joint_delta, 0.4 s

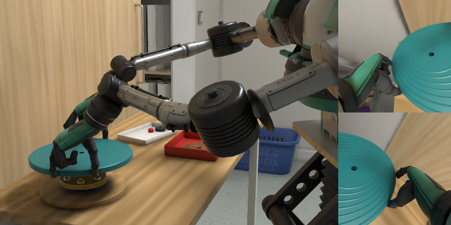R joints 67 62 -77 89 55 -50 45, 582 -331 902, -1 6 -100, 99 -11 -2, 81, tips 8 0 124, 20 95 125, 6 97 125, -10 40 63, -21 39 57. L joints 67 5 -75 70 29 -70 68, 585 -85 902, 1 -9 -100, -100 -1 0, 52, tips 9 -1 124, 12 -93 125, 6 -44 71, -10 -40 63, -21 -39 57. Torso joints 307. Base. Camera 416 922 1292, -5 -97 -25, -100 5 -1

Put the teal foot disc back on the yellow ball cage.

R491495499502495511505497t507502501i504497501r500500500l500500500 L493496497497494514502485t506496501i503505501m500500500r500500500l500500501 B500500500
